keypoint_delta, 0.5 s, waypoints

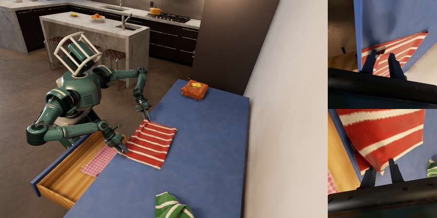R -151 894 803, 61 78 -15, 72 -63 -29, 29. L -30 893 1130, 44 74 -51, 73 -63 -28, 30. Base. Camera 1761, 6 57 82, 100 -10 0

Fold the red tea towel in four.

R491480503483510506493510502 L488479498499512512489512516 B500500500
